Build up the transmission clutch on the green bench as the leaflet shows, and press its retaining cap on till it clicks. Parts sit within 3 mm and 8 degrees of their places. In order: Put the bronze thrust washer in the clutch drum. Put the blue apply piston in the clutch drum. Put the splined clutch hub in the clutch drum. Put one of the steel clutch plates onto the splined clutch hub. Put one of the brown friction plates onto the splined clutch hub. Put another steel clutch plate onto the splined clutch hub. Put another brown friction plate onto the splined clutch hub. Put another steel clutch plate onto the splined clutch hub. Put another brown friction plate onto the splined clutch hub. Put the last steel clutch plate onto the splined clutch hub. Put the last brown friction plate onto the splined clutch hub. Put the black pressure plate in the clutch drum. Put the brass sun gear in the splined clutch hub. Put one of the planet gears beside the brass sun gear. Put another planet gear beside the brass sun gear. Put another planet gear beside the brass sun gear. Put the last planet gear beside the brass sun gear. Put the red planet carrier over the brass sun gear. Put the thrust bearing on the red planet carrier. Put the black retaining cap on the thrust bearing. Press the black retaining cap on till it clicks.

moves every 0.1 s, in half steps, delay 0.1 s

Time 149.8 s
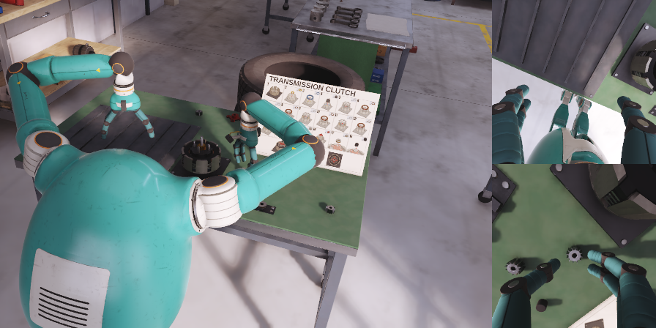C534 R517727577500600500447500585041t500471646i512528647m488528647e557668513 L420693561500600500599500511126t500575645i512426646m488426646e347650559

R500524500
R500512500
R500504500
hold
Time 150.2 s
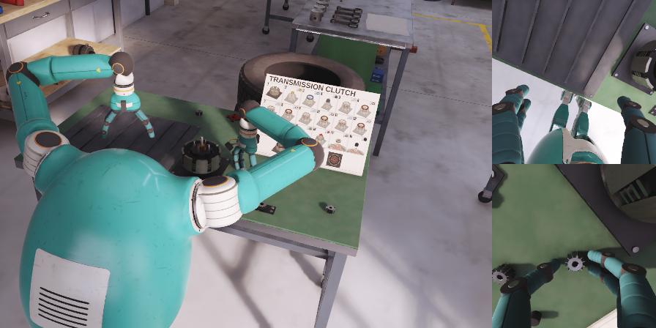C534 R517732576500600500445500584041t500471646i512528647m488528647e557669513 L420693561500600500599500511126t500575645i512426646m488426646e347650559

hold
Rt500506500i500495500m500495500
hold
Ri500495500m500495500
Rt500506500i500495500m500495500
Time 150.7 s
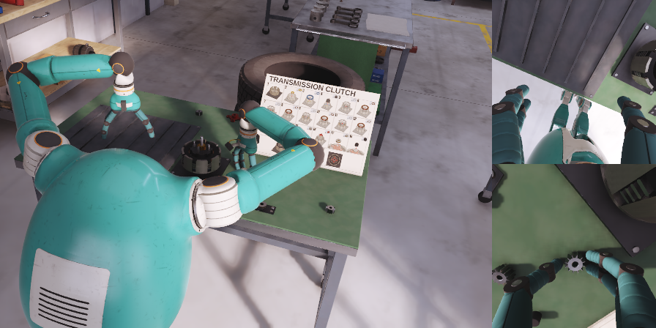C534 R517732576500600500445500584031t500476646i512524647m488524647e557669513 L420693561500600500599500511126t500575645i512426646m488426646e347650559

Rt500506500i500495500m500495500
Ri500495500m500495500
Rt500506500i500495500m500495500
Rt500502500i500499500m500499500
Rt500506497i500496498m500496498
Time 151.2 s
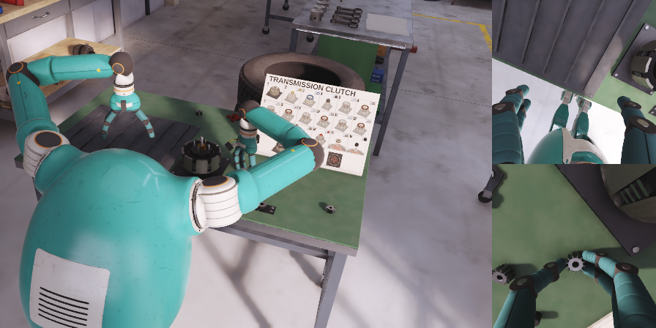C534 R517732576500600500445500584023t500481647i512520647m488520647e557669513 L420693561500600500599500511126t500575645i512426646m488426646e347650559

Rt500511495i500492497m500492497
Rt500514494i500490496m500490496
hold
R500490500t500509497i500493498m500493498
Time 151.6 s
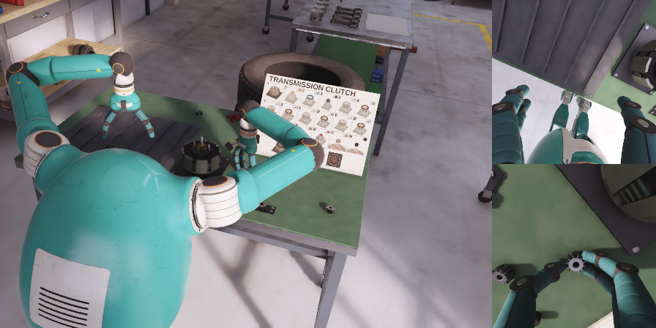C534 R517732576500600500445500584020t500482645i512519646m488519646e557669513 L420693561500600500599500511126t500575645i512426646m488426646e347650559

R500476500
R493450501500498500500
R480422504500492500500
R463408509500486500500
